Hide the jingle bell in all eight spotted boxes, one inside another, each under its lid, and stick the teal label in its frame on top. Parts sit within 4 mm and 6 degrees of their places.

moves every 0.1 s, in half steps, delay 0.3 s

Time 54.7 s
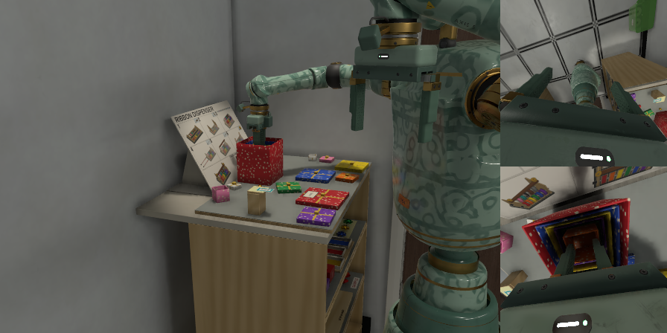C516 R505600629499600501543499590034e577535646 L552540412500600499439501579110e610514381

R502516501
Re496494499
R502502501
hold
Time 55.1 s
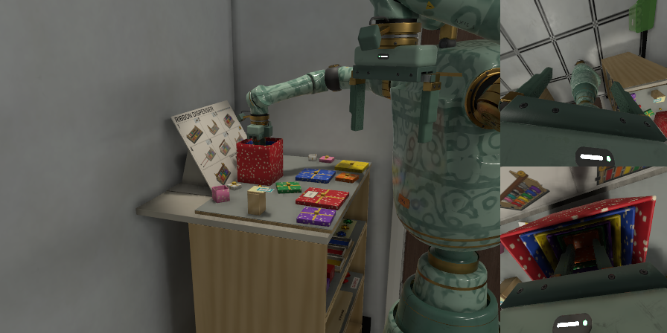C516 R505608629498600501543499590034e576537646 L552540412500600499439501579110e610514381

hold
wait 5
R502500501501500498490
hold
R500500500
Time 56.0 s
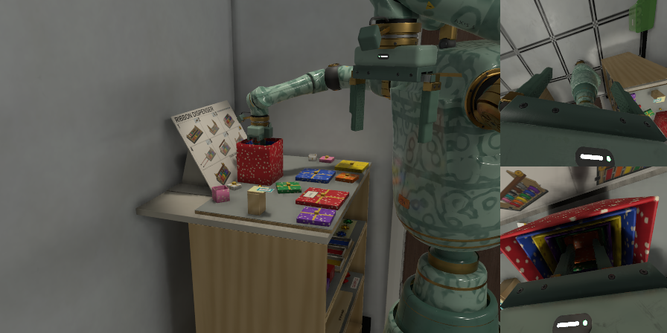C516 R505608629498600501543500590034e576536646 L552540412500600499439501579110e610514381

hold
R500494500
R500486500
R501468498
R501448498
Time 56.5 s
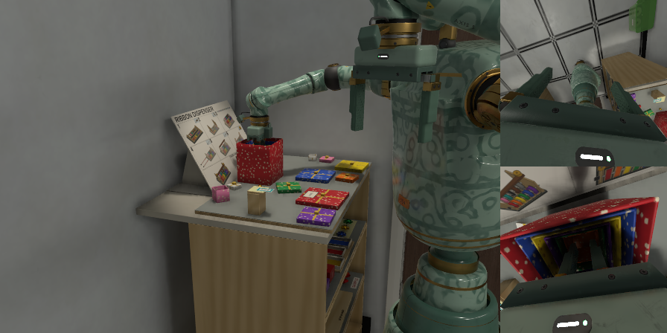C516 R505608629499600502543499590024e575536646 L552540412500600499439501579110e610514381

R503432500
R501420498
R501426496500502500508
R499444492500506503500
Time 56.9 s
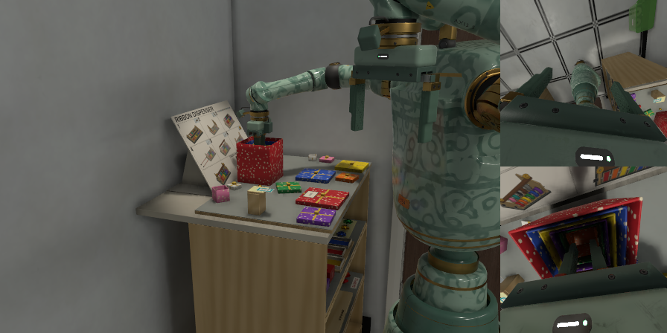C516 R505602629499600502543499590024e576535646 L552540412500600499439501579110e610514381

R499462482502514504500
R498474470502520504500
R497482462503526505500
R498486455505532507500
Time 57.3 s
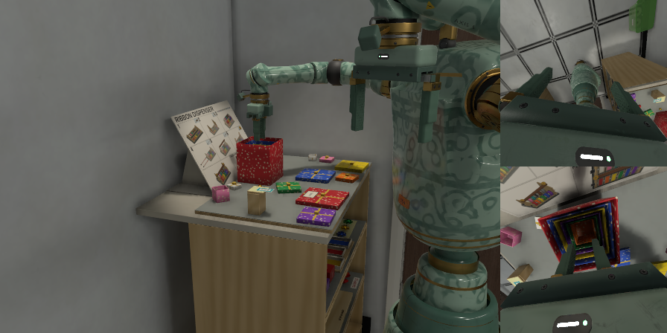C516 R505587628498600502545499589032e577532647 L552540412500600499439501579110e610514381

R496488451505536507500
R497492449505536507500
R497498449505536507500
R499504450507536508500
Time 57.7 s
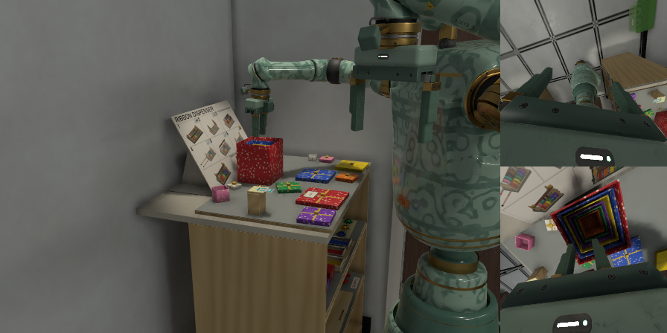C516 R505583621494600506561499579032e576531646 L552540412500600499439501579110e610514381

R497508452506534505500
R498510455506532505500
R499516463505528504500
R500522472505522504500e477494484
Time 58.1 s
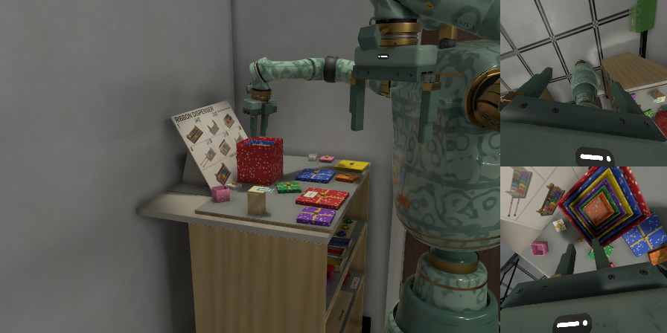C516 R504583610492599512580500561032e571529643 L552540412500600499439501579110e610514381

R501538480503516502500e482502488
R500558487502510501500e486516492
R499580492500506500500e488528493
R499592494502504501500e486530492
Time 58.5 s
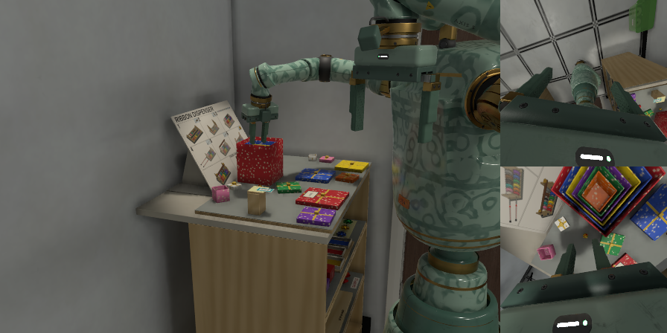C516 R504585602492598517590500545032e565528639 L552540412500600499439501579110e610514381

R501592496e486532489
R500582497500502500500e491530493
R500560500
R502540501
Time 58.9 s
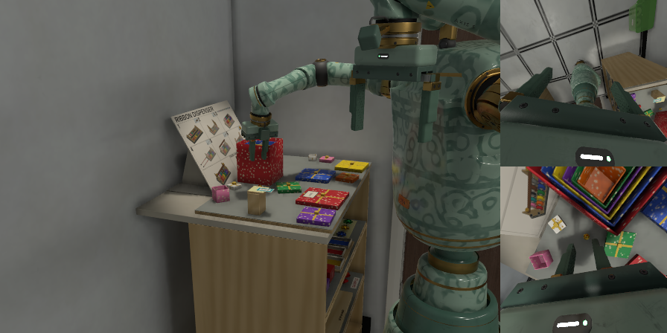C516 R504602600492598520593500538032e561532637 L552540412500600499439501579110e610514381

R500518500
hold
hold
hold
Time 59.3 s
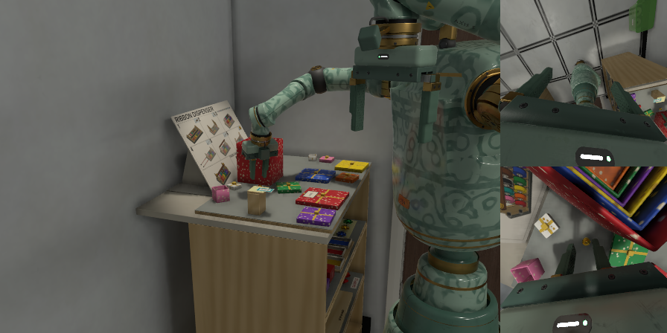C516 R504615599493598520593499537032e559537635 L552540412500600499439501579110e610514381

hold
R503506500
R504516501
R506528502
R506534502
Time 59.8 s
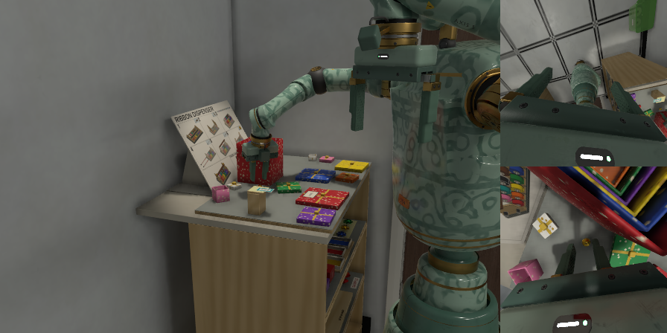C516 R504617599493598520593500537032e559538635 L552540412500600499439501579110e610514381

R503530500
R500522500
R500510500
hold
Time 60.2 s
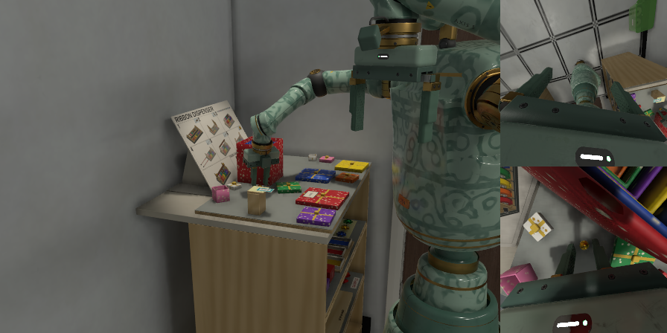C516 R505623600493598520593499537032e559540634 L552540412500600499439501579110e610514381

hold
R502498501499500502468
hold
hold
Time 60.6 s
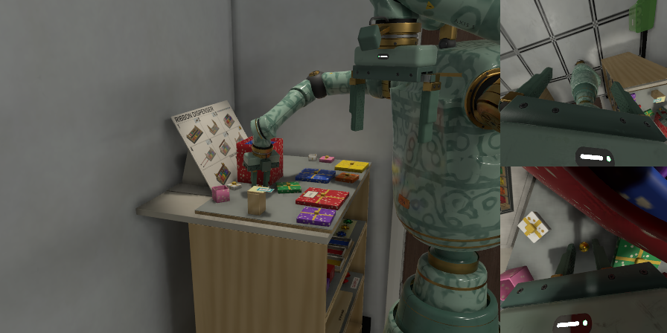C516 R505625599493598520593500537032e558541634 L552540412500600499439501579110e610514381

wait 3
R500490500
R501476498
R501454498
R503434500
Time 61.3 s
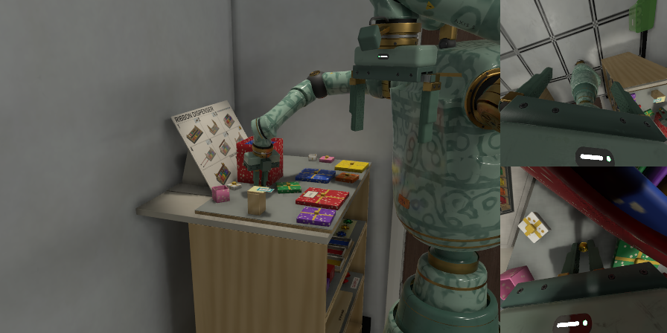C516 R505625600492598519593500537017e559541634 L552540412500600499439501579110e610514381

R503412502
R505398504
R507394508501502498500
R508400509501504498500
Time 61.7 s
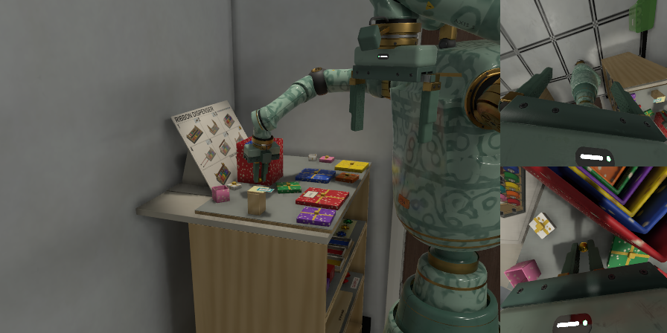C516 R505616599492598519593501537017e560538636 L552540412500600499439501579110e610514381

R512418514
R515440522501504498500
R526464538500508500500
R536482557500512500500
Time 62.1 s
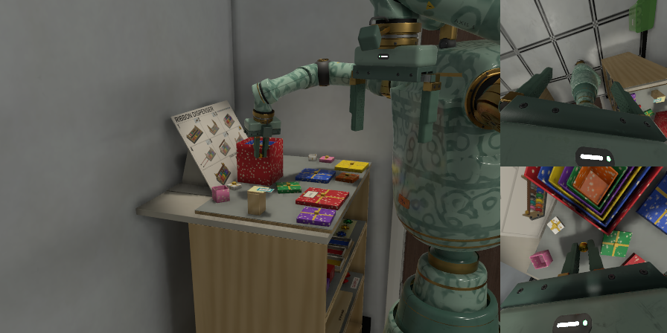C516 R506594601492598519593501536017e564530639 L552540412500600499439501579110e610514381

R550494576500516500500
R558498587501520498500
R562500593501520498500
R562500593500520500500
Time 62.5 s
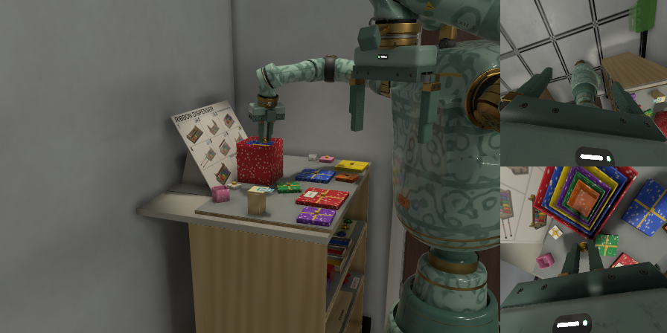C516 R511586609493598520595501531017e572529644 L552540412500600499439501579110e610514381

R562502593500520500500
R562504593501520498500
R558516590501520498500
R557528589500520500500e573528505 Le500498500
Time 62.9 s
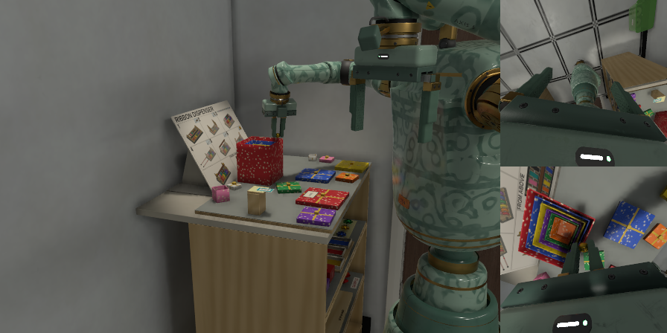C516 R523585628496598520599501517017e590533651 L552540412500600499439501579110e610514381

R555538585500518500500e567532500
R556544583500518500500
R556548583500518500500
R556548583500518500500
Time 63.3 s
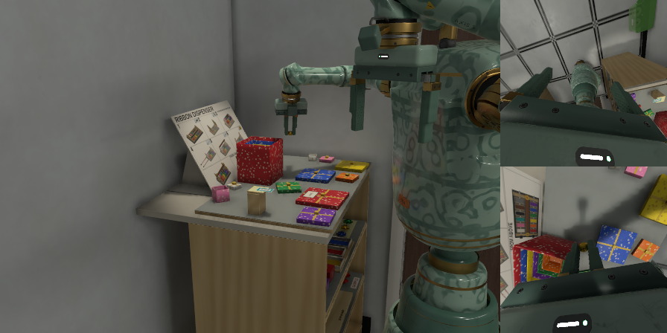C516 R535588647499598521600500502017e607538653 L552540412500600499439501579110e610514381

R555546585501518498500e543526491
R553546584501518498500
R552544580502518501500
R548542574502516501500
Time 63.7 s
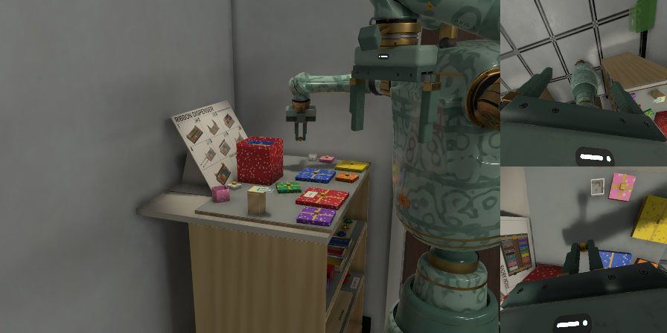C516 R547598665502598520599500489017e619543652 L552540412500600499439501579110e610514381

R538540558502512501500e512518494
R524538540500508500500
R512534520
R505524507
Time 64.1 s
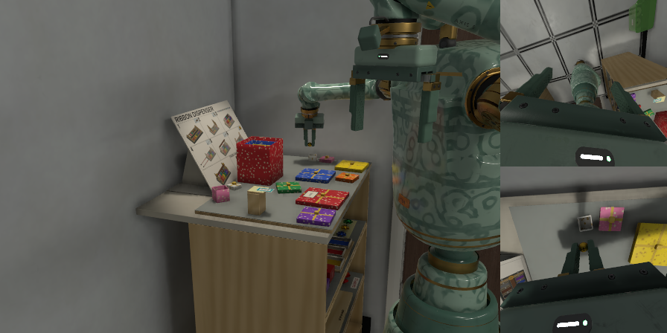C516 R557607681505598520597500478017e625548651 L552540412500600499439501579110e610514381

R502512501
hold
hold
hold
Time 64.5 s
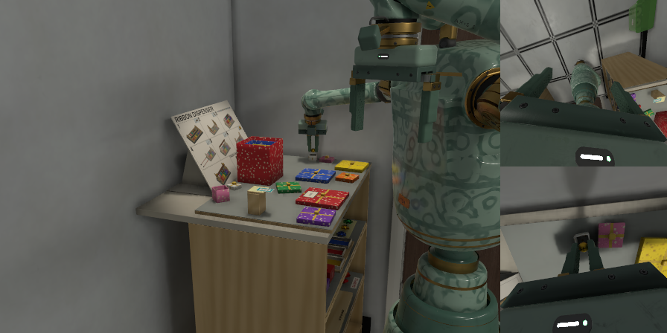C516 R562615688506598520596500473017e626550650 L552540412500600499439501579110e610514381

hold
hold
R500500497
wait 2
R500498500
hold
R500500500500502500500
